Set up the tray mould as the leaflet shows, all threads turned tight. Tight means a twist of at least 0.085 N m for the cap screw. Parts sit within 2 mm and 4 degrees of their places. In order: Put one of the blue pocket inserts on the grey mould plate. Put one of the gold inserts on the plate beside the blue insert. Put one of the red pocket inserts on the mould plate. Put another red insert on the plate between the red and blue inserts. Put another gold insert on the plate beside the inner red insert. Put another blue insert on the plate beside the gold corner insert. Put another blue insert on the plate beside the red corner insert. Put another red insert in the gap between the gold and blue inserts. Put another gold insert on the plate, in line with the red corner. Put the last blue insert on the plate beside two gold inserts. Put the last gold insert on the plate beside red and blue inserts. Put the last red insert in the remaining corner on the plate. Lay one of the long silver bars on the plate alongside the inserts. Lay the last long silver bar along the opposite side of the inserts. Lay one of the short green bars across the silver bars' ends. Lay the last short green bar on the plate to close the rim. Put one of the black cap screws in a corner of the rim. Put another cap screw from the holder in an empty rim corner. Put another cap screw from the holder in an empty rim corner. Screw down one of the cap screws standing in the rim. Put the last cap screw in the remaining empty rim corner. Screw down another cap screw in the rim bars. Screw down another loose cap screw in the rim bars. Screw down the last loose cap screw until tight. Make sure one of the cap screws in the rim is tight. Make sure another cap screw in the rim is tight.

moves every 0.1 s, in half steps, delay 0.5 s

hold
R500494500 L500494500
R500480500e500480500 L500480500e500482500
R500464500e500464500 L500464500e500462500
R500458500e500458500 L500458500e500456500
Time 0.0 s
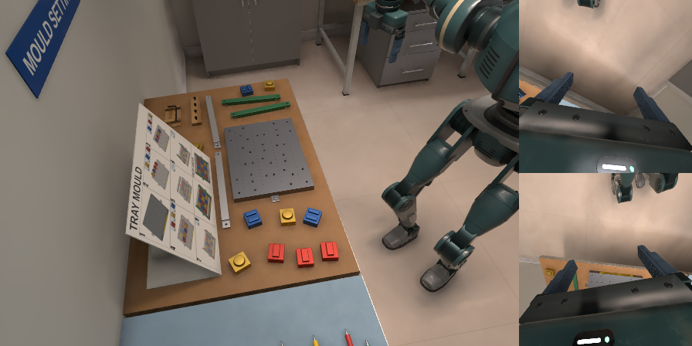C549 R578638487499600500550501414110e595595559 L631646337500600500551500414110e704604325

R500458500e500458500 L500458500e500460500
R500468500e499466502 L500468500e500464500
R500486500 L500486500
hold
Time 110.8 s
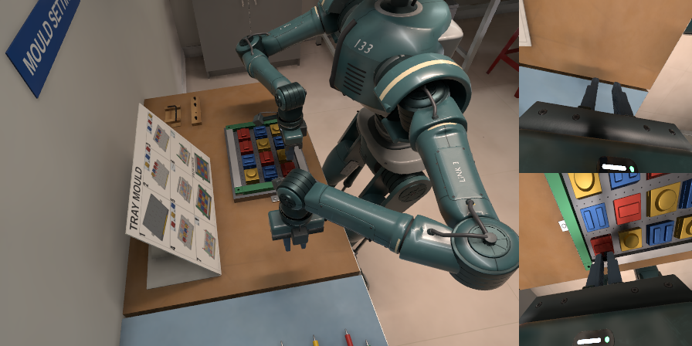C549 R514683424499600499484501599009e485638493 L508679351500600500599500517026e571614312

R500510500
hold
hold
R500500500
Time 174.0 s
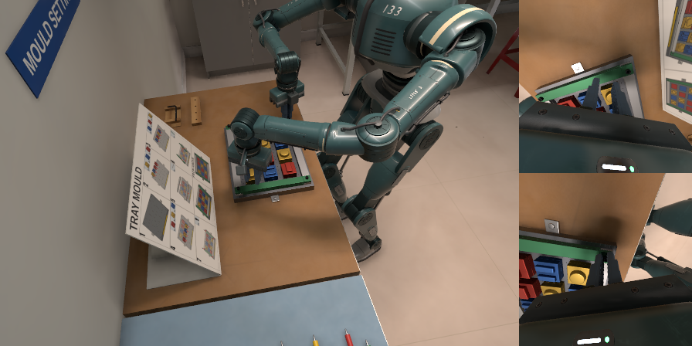C549 R511695486500600499584501554009e496647560 L480688410500600501403500523022e551628388

L478514495500414500500
L486520499500442500500
L493524499499470502500
L498518499499488502500
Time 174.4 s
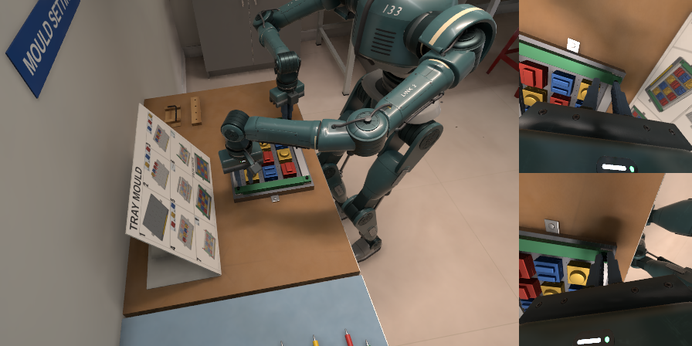C549 R511695486500600499584501553009e496647560 L473689409500600501415500447022e547628394

L500510500
L500504500500500500500
hold
hold
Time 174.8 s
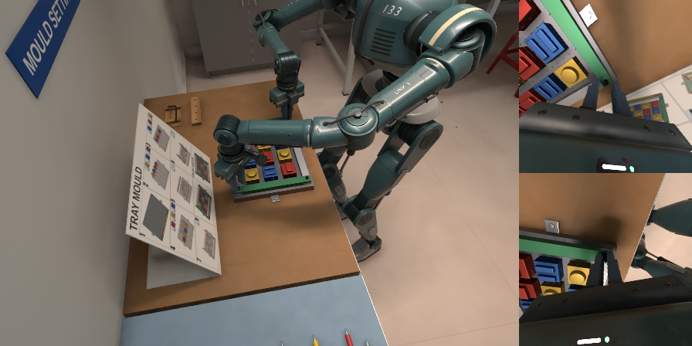C549 R511695486500600499584501554009e496647560 L470692408500600501446500416022e544630398

hold
hold
R500500500500456500510 L500498500500548500478
R500500500500414500509e486474499 L499498502500598500500
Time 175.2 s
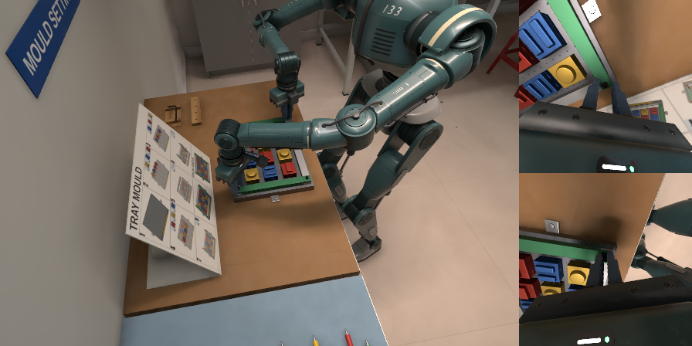C549 R511695486500600499584501554009e496647560 L470694408499600500449500414022e544631399

R500500500500400500500 L499500502500614500500
R500500500500398500500 L500500500499614502500
R500500500500398500500 L498500499499614502500
R500500500500398500500 L498500499500614500500
R500500500500398500500 L498500499500614500500
R500500500498398499500e490474497 L497500500500614500500
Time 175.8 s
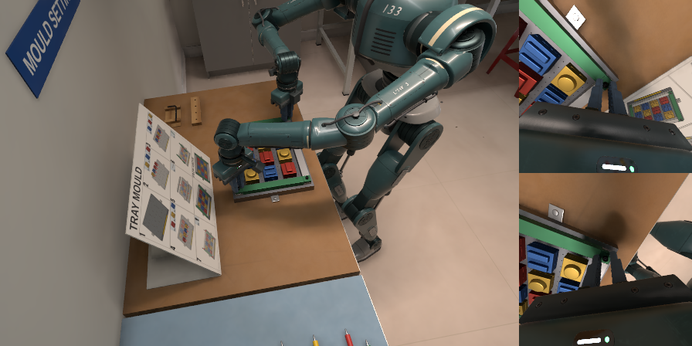C549 R511695486499600499547501588018e494643560 L470694409500600500410500456008e544630399

R499500502500398500500 L497500500502616501500
R499500502500400500500 L497500500500614503500
R500500500500400500500 L497500500500612503500
R500500500500398500500 L497500500502612501500
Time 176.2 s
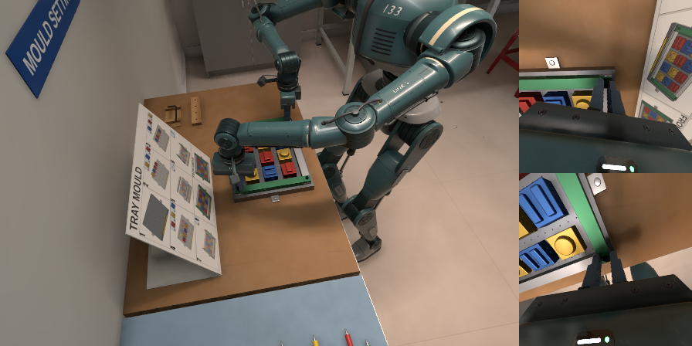C549 R511695486499600499481501598018e492639559 L470694409500600500405500530008e544629399

R500500500500398500500 L497500500502614501500
R500500500500398500500e492476494 L497500500500614503500
R500500500500398500500 L496500502500614503500
R498500499501406498500 L496500502502614501500
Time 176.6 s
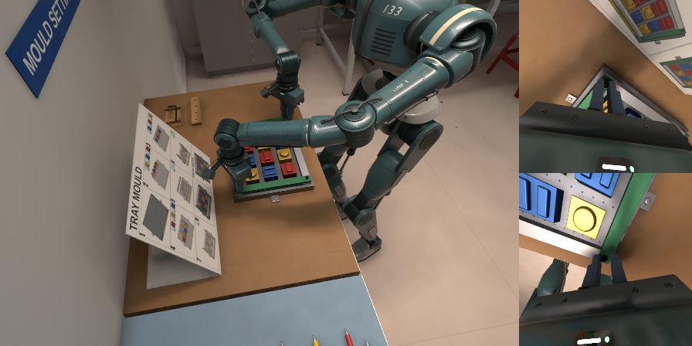C549 R511695486500600499417501556018e490634558 L470694408500600500462500593008e544628398

R500500500501442498500 L496500502500614500500
L498500503502616501500
L498500503502614501500
L498500503502614501500
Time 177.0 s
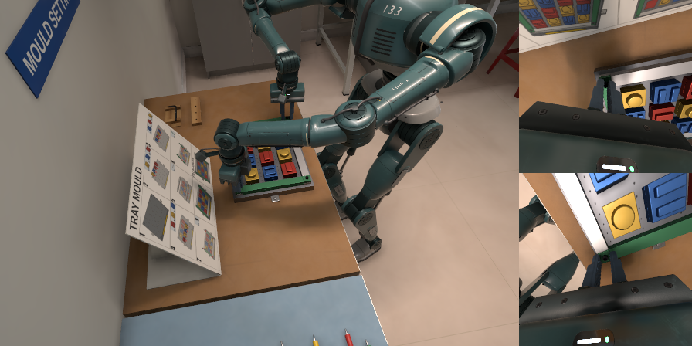C549 R511695486499600499402499481018e488629557 L470694408500600500547500588008e544627398

L498500503502616501500
L498500503502612501500
L498500503502614501500
L499500502502614501500
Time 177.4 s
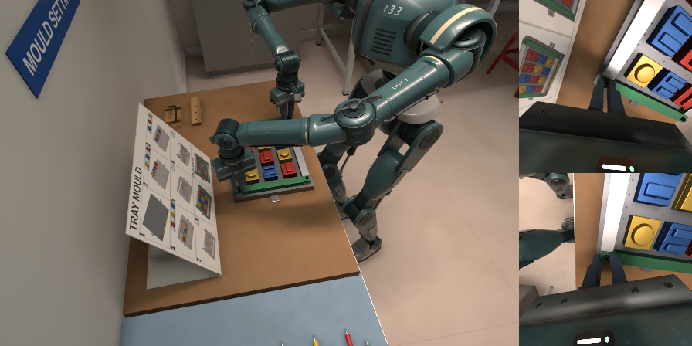C549 R512696486500600499415500448018e488628557 L470694408500600500598500521008e543627398

L499500502502616501500
L499500502502606501500
L499500502500566500500
L499500502500524500500
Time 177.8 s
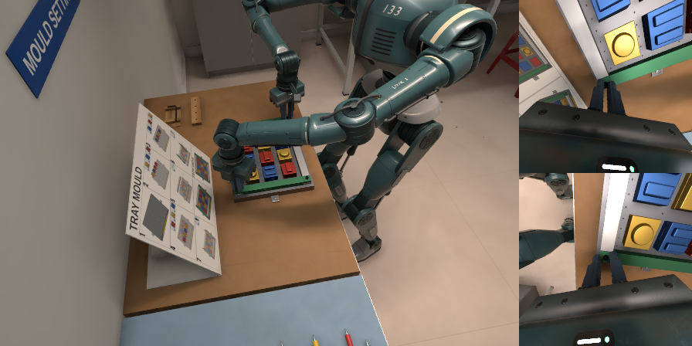C549 R512696486500600499415500448018e488628557 L470694408500600500579500439008e543626399

hold
hold
R498500499500546500483 L499500502499450502510
R498500499500594500500 L499500502500402500509
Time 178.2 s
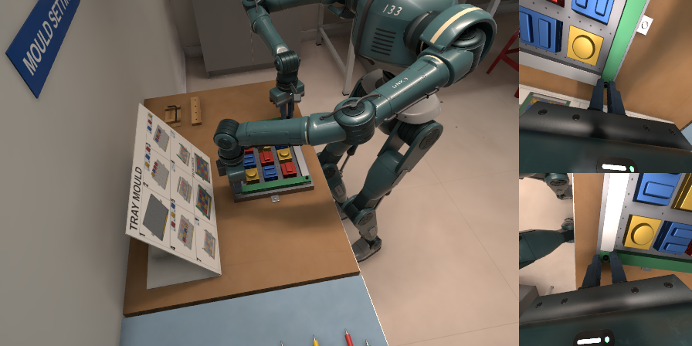C549 R512696486500600499414500448018e488628557 L470694408500600500511500401008e543626399

R500500500500610500500 L500500500500386500500
R500500500500610500500e505516507 L501502498500386500500
R500500500500612500500 L501500498500384500500
R499500502502610501500 L500500500500384500500
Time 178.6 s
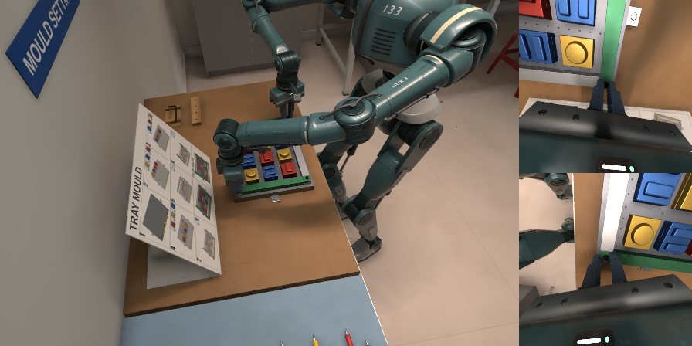C549 R512695486500600499412500453018e488629557 L470694408500600500511500401008e543626399

R499500502502610501500 L500500500500384500500
R499500502502610501500 L502500501500386500500
R499500502500612500500 L500500500500384500500
R499500502500610500500 L500500500500384500500
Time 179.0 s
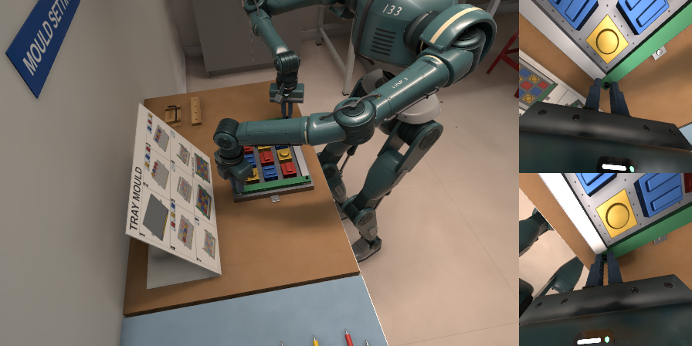C549 R511695486500600499406501533009e489633558 L470694408500600500583500444017e543626398

R499500502502610501500e507516501 L500500500500386500500
R499500502503612500500 L500500500500384500500
R499500502501610498500 L500500500500386500500
R502500501500604500500 L499500502500386500500
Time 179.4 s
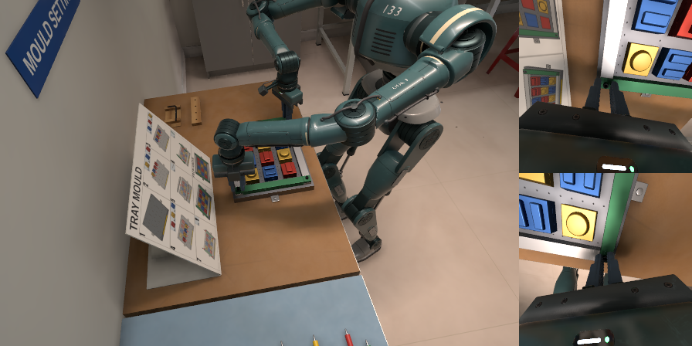C549 R511695486500600499463501593009e492639559 L470694408500600500596500529017e543627398

R502500501502566501500 L499500502501384498500
L500500500501384498500
L500500500498384499500
L500500500498386499500
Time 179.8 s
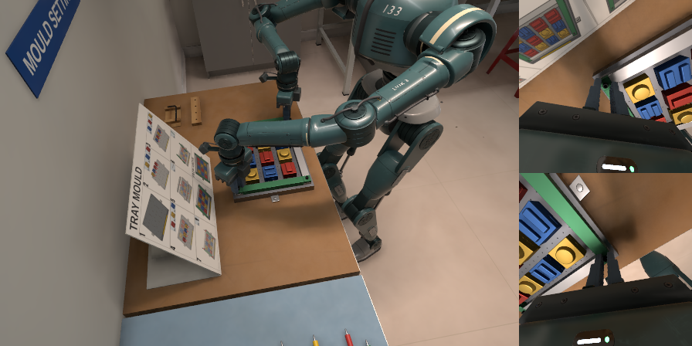C549 R511695486500600499545501589009e494643560 L470694408499600500538500592017e544627398

L502500501500384500500
L501500498500384500500
L500500500500384500500
L499500502500384500500
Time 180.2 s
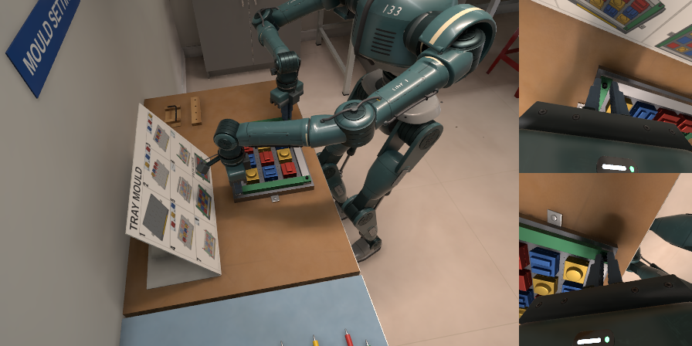C549 R511695486499600499576501565009e495646560 L470694408500600500443500582017e543628399

L500500500500384500500
L500500500500386500500
L500500500501384498500
L500500500501394498500
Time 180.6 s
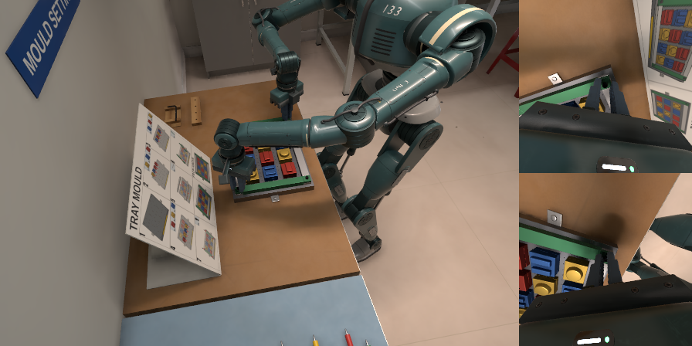C549 R511695486499600499576501565009e495645560 L470694408499600500400499508017e544629399

L500500500500434500500
L501500498500478500500
hold
L502500501
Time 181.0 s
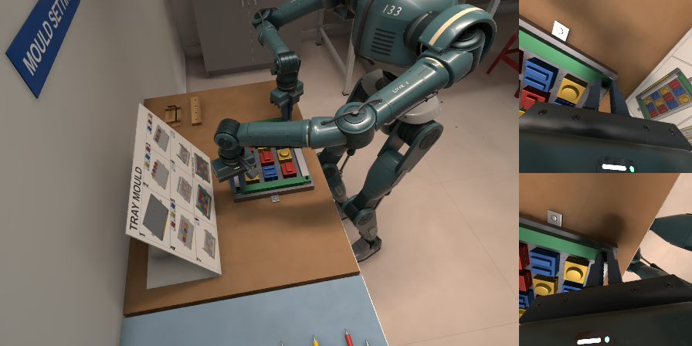C549 R511695486499600499576501565009e495645560 L470694409499600500423499436017e544629399

hold
R501500498500500500513 L500500500500500500483
hold
R500500500
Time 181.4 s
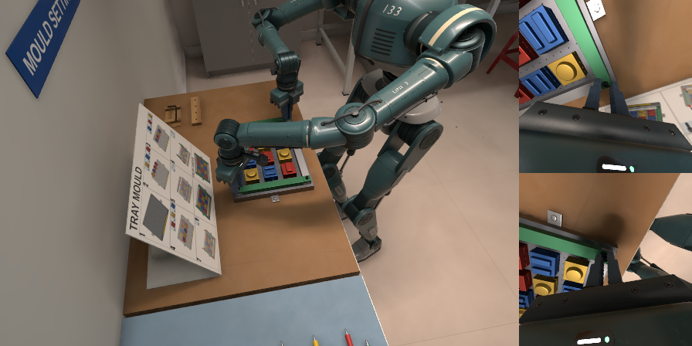C549 R511695486499600499576501565009e495645560 L470694408500600500455500411017e544630399

hold
R499496502 L500498500500508500500
R496482499500490500500 L500498500500550500500
R490468497500476500500 L500498500499594502500
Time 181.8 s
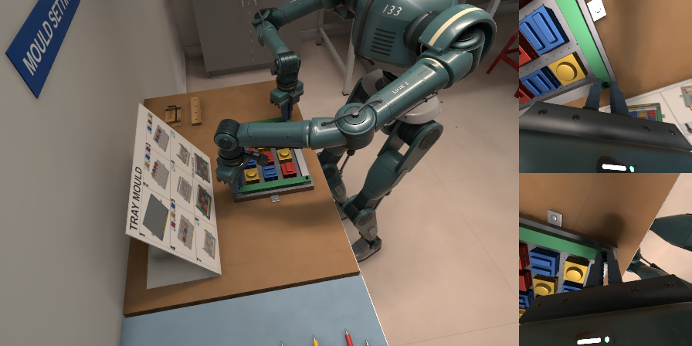C549 R511695486499600499576501566016e495646560 L470694408500600500455500411010e544630399

R481470495500448500500 L500500500499612502500
R473480496500422500500 L500500500500614500500
R468488495500412500500 L498500499500614500500
R467492494500410500500 L498500499499614502500
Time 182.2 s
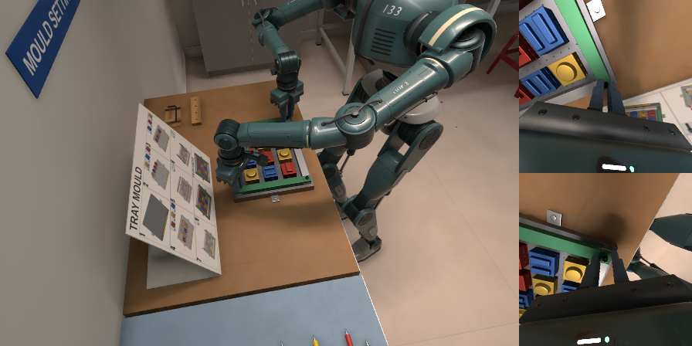C549 R511695486500600499575501566022e495645560 L470694408500600500448500414009e544630399

R464496494500408500500e489470501 L498500499499616502500
R464498494498410499500e490472500 L498500499500616500500
R464498494500410500500e491476498 L497500500500616500500
R464498494500410500500 L497500500500616503500
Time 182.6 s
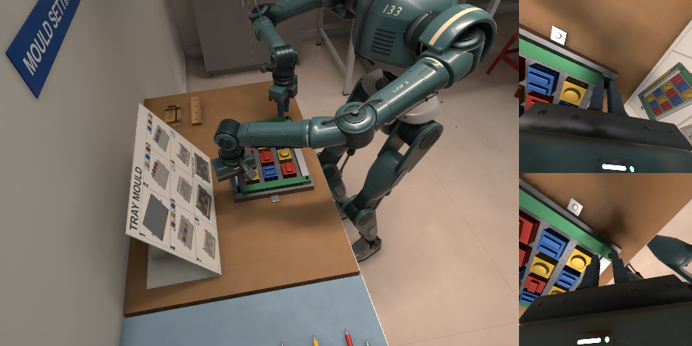C549 R505689485499600499530501595022e492639559 L470694409500600500400500493009e544629399

R465498493500408500500 L497500500500616503500
R467500494500408500500 L497500500502616501500
R464500494497408500500 L497500500502618501500
R464500494498408499500 L497500500500618503500
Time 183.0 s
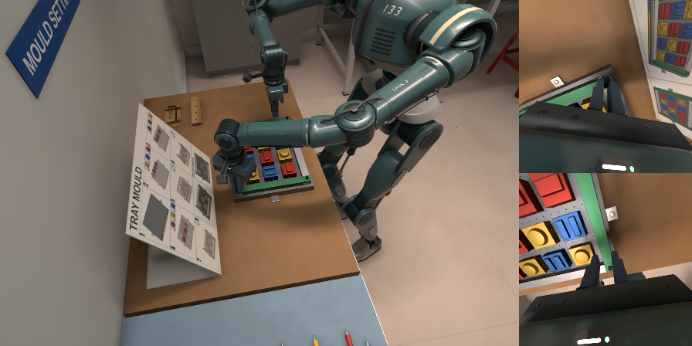C549 R499688484500600499470501595022e490633559 L470694408500600500424500565009e543628399

R464500494500408500500 L497500500499616502500
R465500493500408500500 L496500502500616500500
R465500495500410500500 L496500502502614501500
R465500495499410502500 L498500503502614501500
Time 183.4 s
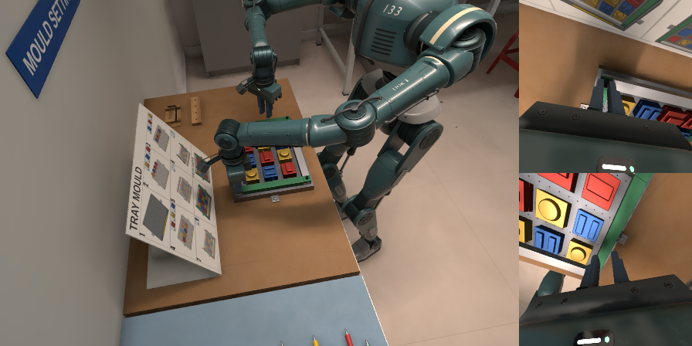C549 R491688482500600499416500554022e488630558 L470694408500600500502500600009e544627398

R464500494499410502500 L498500503502616501500
R464500494500408500500 L498500503502616501500
R464502494500408500500 L498500503502618501500
R467502494500410500500 L499500502502616501500
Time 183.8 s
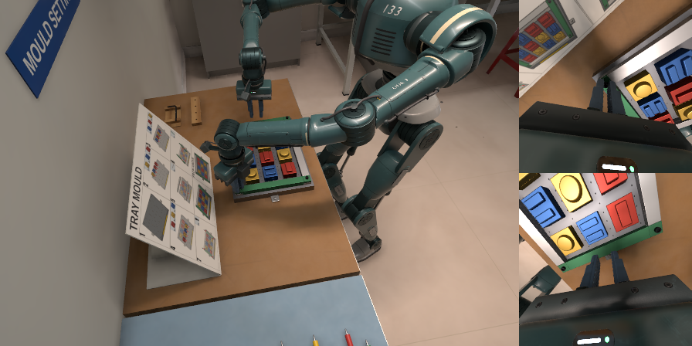C549 R483688481500600499401500487022e487627556 L470694408500600500579500562009e543627399

R465500493500408500500 L499500502500616500500
R464502494500408500500 L499500502500616500500
R465504495499408502500 L499500502502618501500
R467506494499408502500 L499500502502608501500
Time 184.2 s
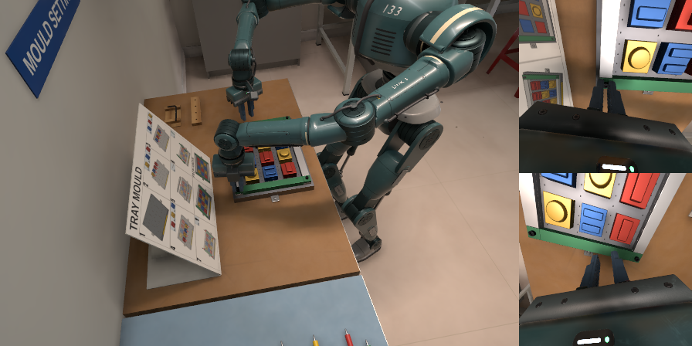C549 R475688480500600499432499426022e486625554 L470694408500600500598500479009e543626398

R465510495500408500500 L499500502500568500500
R470514496500414500500
R481520495500440500500
R491526498500470500500
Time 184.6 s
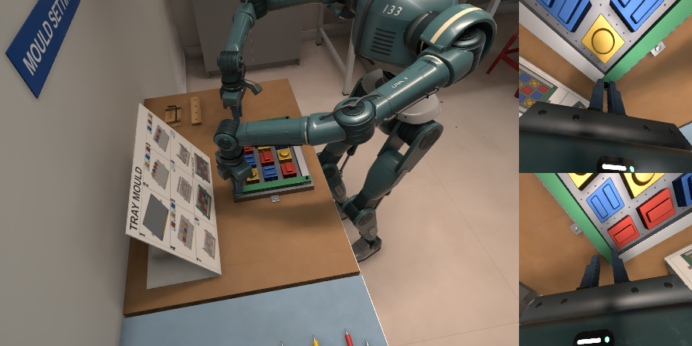C549 R466689478500600499504499400022e486624551 L470694408500600500535500406009e543626399

R497520500500488500500
R500510500
hold
hold
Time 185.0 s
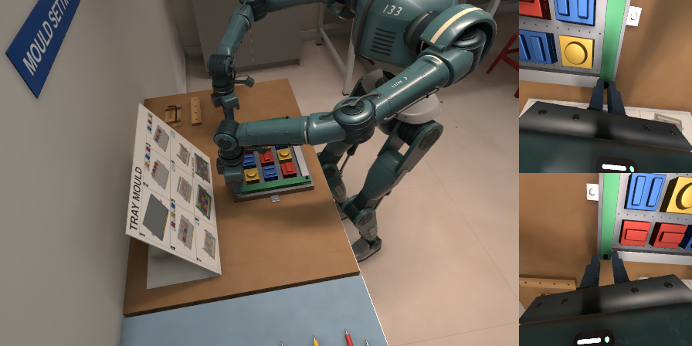C549 R460692477500600499559499420022e486624547 L470695408500600500505500400009e543626399

hold
hold
hold
R500502500499546502478 L499498502500452500510
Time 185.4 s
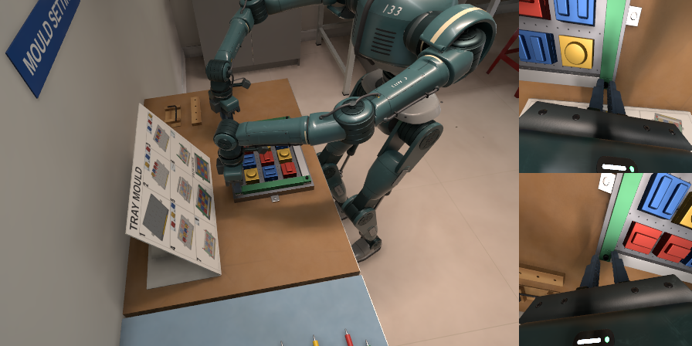C549 R460694477500600499564499423022e486625546 L470695408500600500506500400009e543626399

R500502500499594502500e501498506 L499498502500402500509
R500500500500608500500 L501500498500384500500
R500498500500608500500 L501502498500384500500
R500500500500610500500 L501502498500384500500
R500502500500608500500 L502500501500386500500
R500500500500610500500 L500500500500384500500
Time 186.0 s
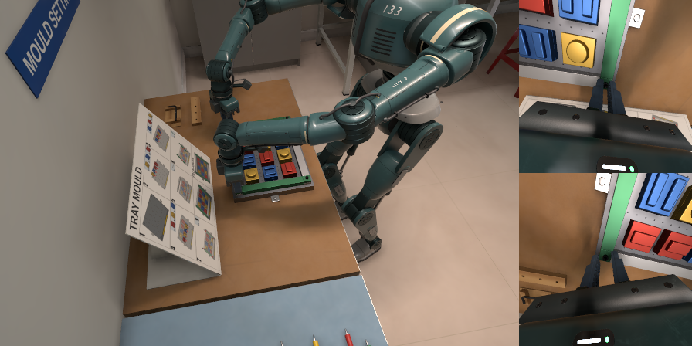C549 R460695477499600499533499406010e486625547 L469694409500600500541500409018e543626399

R500500500500610500500 L500500500500386500500
R498500499500610500500 L500500500500384500500
R498500499499608502500 L500500500500386500500
R498500499499610502500 L500500500501384498500
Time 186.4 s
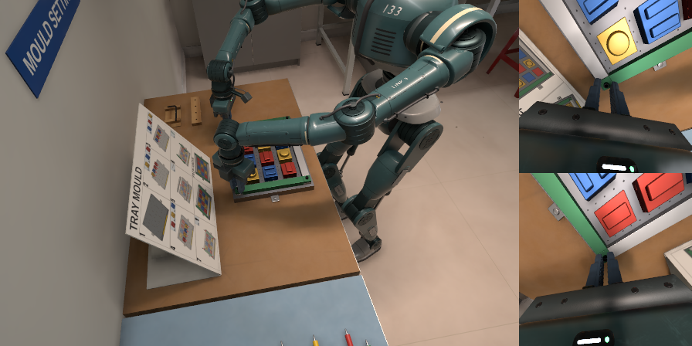C549 R460695477499600499461499408009e486627547 L470694408500600500593500464018e543626398

R498500499497608500500 L500500500501386498500
R498500499499610502500 L500500500498384499500
R498500499500610500500 L500500500498384499500
R498500499500608500500 L498502499500386500500
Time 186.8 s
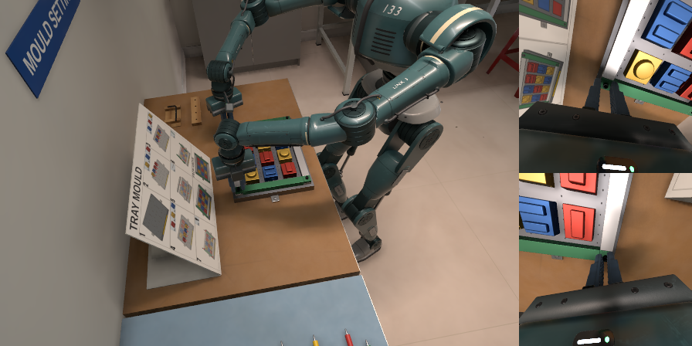C549 R460695477499600500405499467009e486628547 L470694408499600500587501549018e543626398

R498500499499610502500 L498502499500384500500
R498500499499610502500 L500500500500384500500
R498500499500608500500 L500500500500386500500
R498500499500610500500 L500500500500384500500e503510500
